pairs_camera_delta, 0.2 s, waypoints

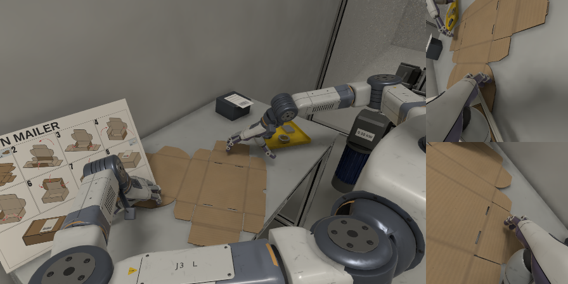R 133 49 1062, 6 84 54, -93 -15 34, 96, tips 15 -36 107, 21 129 108, 4 129 109, -13 130 105, -30 124 84. L -230 195 837, -39 68 61, -73 18 -66, 96, tips 15 36 106, 25 -127 109, 4 -131 108, -13 -131 105, -31 -125 83. Base. Camera 675, 7 -82 -57

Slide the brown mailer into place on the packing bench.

R: position x=+0 y=+0 z=+0 thumb thumb_x=+1 thumb_y=+15 thumb_z=+12 index index_x=-5 index_y=-17 index_z=+13 middle middle_x=+1 middle_y=-72 middle_z=-10 ring ring_x=+0 ring_y=-67 ring_z=+2 little little_x=+4 little_y=-41 little_z=+21 | L: position x=+0 y=+0 z=+0 rotation rx=+0.1 ry=-0.2 rz=-0.2 thumb thumb_x=+0 thumb_y=+0 thumb_z=+0 index index_x=-4 index_y=-2 index_z=-1 middle middle_x=+0 middle_y=+0 middle_z=+1 ring ring_x=+1 ring_y=+0 ring_z=+0 little little_x=+0 little_y=+0 little_z=+1 | base forward=+0 left=+0 turn_left=+0.0
